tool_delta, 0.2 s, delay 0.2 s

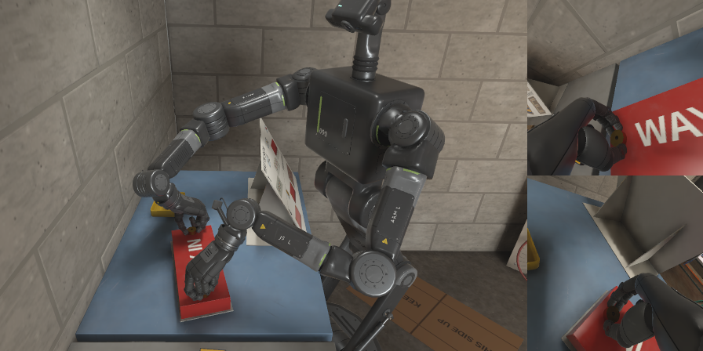R -196 688 901, -1 100 0, 84 1 54, 20, tips 15 29 124, 24 63 125, 6 65 125, -10 41 64, -21 39 58. L -124 688 662, 1 100 0, 83 -1 55, 18, tips 16 -31 124, 24 -64 125, 6 -63 125, -10 -40 64, -21 -39 58. Base. Camera 750, 1 49 87, 100 -3 0

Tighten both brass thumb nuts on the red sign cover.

R499500500499499598484t501513496i499493498m500493498r500500496l501501496 L500500499500500599484t501482494i499509497m500509496r500500495l501500497 B500500500
